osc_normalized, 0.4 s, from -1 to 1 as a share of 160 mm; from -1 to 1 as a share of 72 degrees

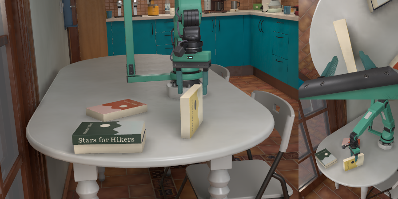R 473 -68 126, 0 0 -100, -41 -91 0, 66. Camera 1761 -321 420, -97 9 -24, 10 99 -4

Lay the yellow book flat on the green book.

[0.000, 0.000, -0.035, 0.000, 0.000, 0.000, 0.90]
